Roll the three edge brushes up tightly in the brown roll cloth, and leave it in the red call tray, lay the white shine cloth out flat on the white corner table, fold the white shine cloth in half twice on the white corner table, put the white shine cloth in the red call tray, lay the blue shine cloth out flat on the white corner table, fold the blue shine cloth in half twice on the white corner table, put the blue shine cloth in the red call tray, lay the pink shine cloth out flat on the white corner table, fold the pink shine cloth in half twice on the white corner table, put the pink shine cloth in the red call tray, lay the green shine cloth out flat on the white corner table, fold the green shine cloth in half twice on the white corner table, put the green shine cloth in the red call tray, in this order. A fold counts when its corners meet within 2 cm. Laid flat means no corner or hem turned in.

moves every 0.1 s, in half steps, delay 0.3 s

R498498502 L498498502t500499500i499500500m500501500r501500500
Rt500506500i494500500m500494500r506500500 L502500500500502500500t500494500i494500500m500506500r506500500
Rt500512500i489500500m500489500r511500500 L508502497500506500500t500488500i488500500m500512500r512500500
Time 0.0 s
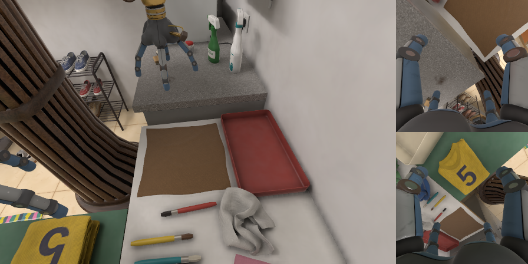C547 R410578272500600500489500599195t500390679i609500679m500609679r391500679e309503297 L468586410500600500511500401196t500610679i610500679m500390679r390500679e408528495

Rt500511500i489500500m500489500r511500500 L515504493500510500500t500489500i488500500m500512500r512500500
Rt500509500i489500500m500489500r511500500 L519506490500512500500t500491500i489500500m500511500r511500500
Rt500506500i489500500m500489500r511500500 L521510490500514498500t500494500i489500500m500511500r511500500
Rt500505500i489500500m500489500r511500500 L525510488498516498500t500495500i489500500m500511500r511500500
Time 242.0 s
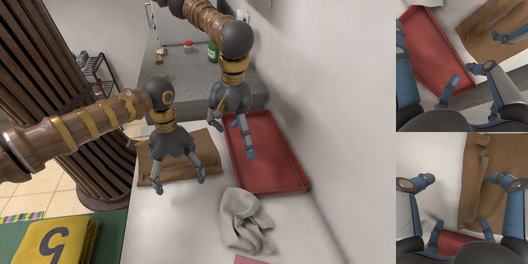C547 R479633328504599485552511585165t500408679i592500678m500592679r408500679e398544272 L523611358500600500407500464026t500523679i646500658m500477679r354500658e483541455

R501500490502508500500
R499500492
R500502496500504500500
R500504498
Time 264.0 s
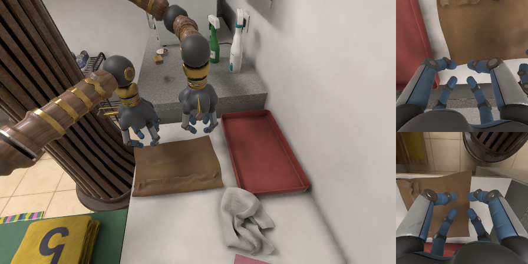C547 R447630361501600499560500580044t500468679i532500679m500532679r469500679e389558275 L498622370500600501434500425043t500532679i531500679m500469679r469500679e473560471

R496506506 L494516504
R496508506 L494516504500496500500
R496508504 L494516502
R496508504 L494516502498496500500
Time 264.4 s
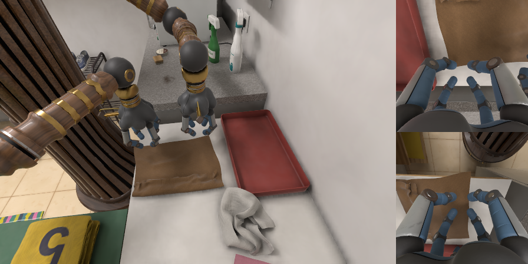C547 R446632362501600499560500580044t500468679i532500679m500532679r469500679e389558276 L497626370500600501437501422043t500532679i531500679m500469679r469500679e472562471

R498508504 L496516502
R498508504 L496516504500498500500
R498508504 L498514504
R498508502 L496514502
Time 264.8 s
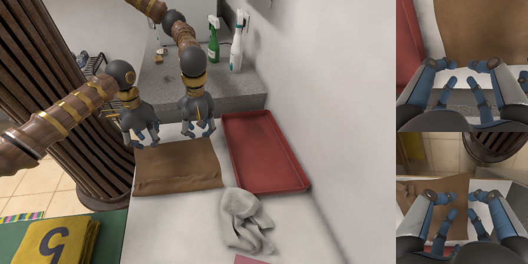C547 R446634362501600499560500580044t500468679i532500679m500532679r469500679e388559276 L496630370500600500439500421043t500532679i531500679m500469679r469500679e470564472

R498508502 L496514502
R498510502 L496514502
R498512502 L498514502
R498512500 L498514502
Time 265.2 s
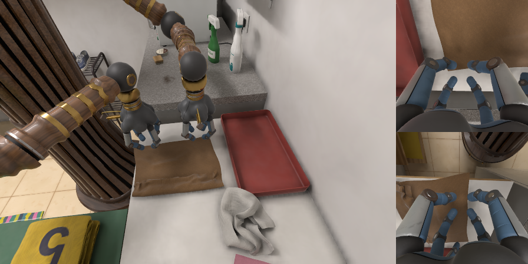C547 R446636363501600499560500580044t500468679i532500679m500532679r469500679e388560277 L496634371500600500439500420043t500532679i531500679m500469679r469500679e469566472

R498510500 L498514502e502498498
R498508502 L498512502
R498508502 L498508502
L498504502
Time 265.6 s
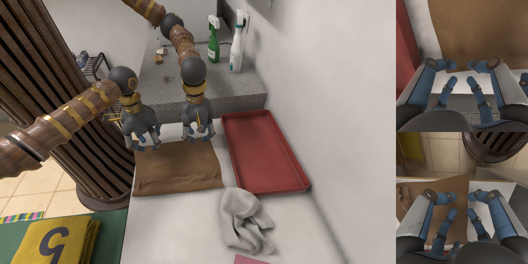C547 R446639363501600499560500580044t500468679i532500679m500532679r469500679e388561277 L495637371500600500439500420043t500532679i531500679m500469679r469500679e468567472

R498502502
hold
hold
R498500500500500502500 L498502500
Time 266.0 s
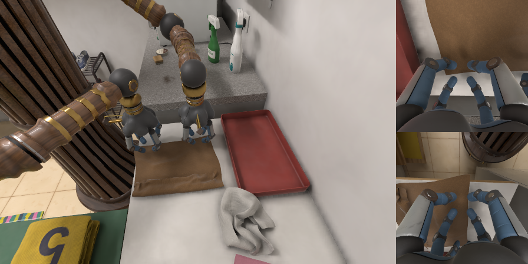C547 R446640363501600499560500580044t500468679i532500679m500532679r469500679e387562278 L496639371500600500439500420043t500532679i531500679m500469679r469500679e468567472

R498502500 L498506500
R500506500502500500500 L498508500
R500506500502500500500 L498510498
R498506500 L498510498
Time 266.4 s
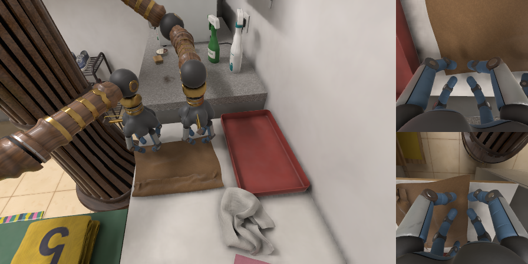C547 R446640363500600499560501580044t500468679i532500679m500532679r469500679e387562278 L495640371500600500439500420043t500532679i531500679m500469679r469500679e468567471

R498506500 L498510500
R498506500 L498508500498498498500
R498504500500500502500 L498506500
L498502500500500500500
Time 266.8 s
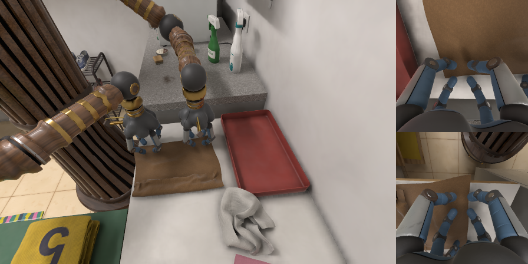C547 R446642362500600500560500580044t500468679i532500679m500532679r469500679e387562278 L496642370500600500439500420043t500532679i531500679m500469679r469500679e467568471

hold
Rm501500500
hold
Rt500503500i497500500m501497500r503500500 Lt500497500i498500500m500502500r502501500
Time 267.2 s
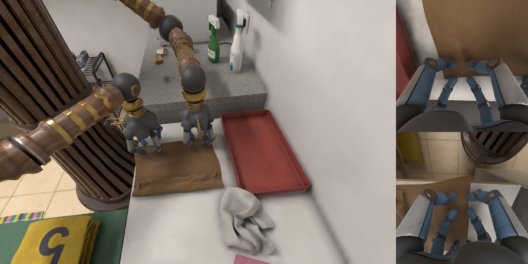C547 R446643362499600500560500580044t500468679i531500679m499532679r469500679e387562278 L495643370500600500440500420043t500531679i531500679m500469679r469500679e467569471

Rt500505500i495500500m500495500r505500500 Lt500495500i496500500m500505500r504500500
R500500500t500505500i495500500m500495500 L496500500t500495500i496500500
R502500500t500505500i495500500m500495500r505500500 L496500498t500495500i495500500m500505500r505500500
R502500498t500505500i495500500m500494500r505500500 L496502496t500495500i495500500m500505500r505500500
R502500498t500505500i495500500r505500500 L496502496t500495500i495500500m500505500r505500500
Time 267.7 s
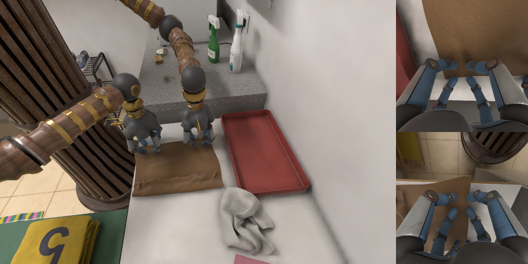C547 R446643362499600500560500580036t500473679i528500679m500528679r472500679e387562278 L495643370500600500440500420035t500527679i528500679m500472679r471500679e467569470

R504500498t500505500i494500500m500494500r506500500 L494502496t500495500i495500500m500505500r505500500
R504502498t500505500i494500500m501494500r506500500 L494502496t500495500i495500500m500505500r505500500
R504502498t500505500i494500500m501494500r506500500 L494502496t500495500i495500500m500505500r505500500
R504502496t500506500i494500500m501494500r506500500 L494502498t500495500i495500500m500505500r505499500
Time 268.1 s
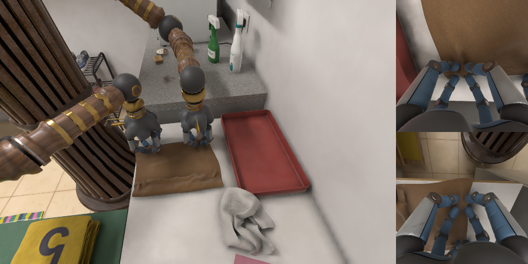C547 R447643362499600500560500580024t500479679i522500679m499523679r478500679e387562278 L495643369500600500440500420024t500521679i523500679m500478679r476500679e467569470

R504502496t500506500i494500500m500494500r506500500 L496502498t500495500i495500500m500505500r505499500
R504502498t500506500i494500500m500494500r506500500 L496502496t500495500i495500500m500505500r505499500
R504502498t500506500i494500500m500494500r506499500 L496502496t500495500i495500500m500505500r505499500
R504504498t500507499i495500499m500493499r507500499 L496504498t500494500i495500500m500505500r506500500
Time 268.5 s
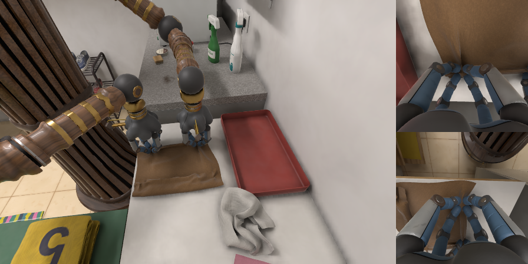C547 R448643361499600500560500580010t500485679i515500679m500515679r485501679e387562277 L494643368500600500440500420012t500515679i517500679m500483679r482501679e467569469

R504504498t500505498i498500498m500498498r508500499 L496504498t500494500i494500500m500506500r506500500
Rt500505497i494500497m499495497r508501499 L496504498i498501499m500507499r502500499
R502506498t500513493i482500491m499483491r515500491 L496506498t500489494i486501492m500515492r514501492
R500506500t500520488i471499483m499472483r524500482 Lt500480488i474501484m500526484r526501484
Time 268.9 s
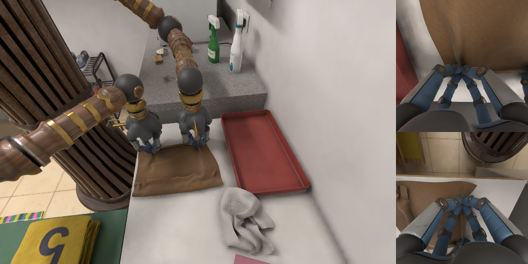C547 R449642360499600500560500580007t500488681i515500681m501514681r488500681e387561277 L493642367500600500440500420006t500511681i515499681m500486681r485499681e467569468

Rt500524485i464499476m498465477r531500476 Lt500475484i465501477m500534476r535501477
hold
hold
Lr533501478
